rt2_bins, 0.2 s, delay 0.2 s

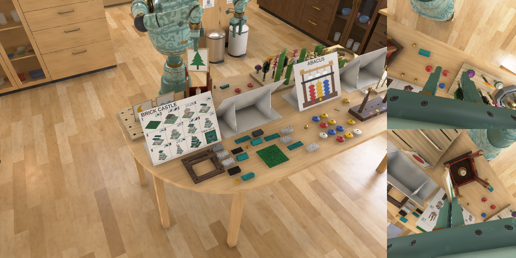R 516 -176 435, 1 1 -100, -74 68 0, 4. L 376 278 330, 0 0 -100, 1 100 0, 40. Base. Camera 1681 -1052 1209, -59 42 -69, 60 80 -2

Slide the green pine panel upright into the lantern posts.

0 128 128 127 128 129 130 254 128 128 128 128 128 128 161 128 128 128
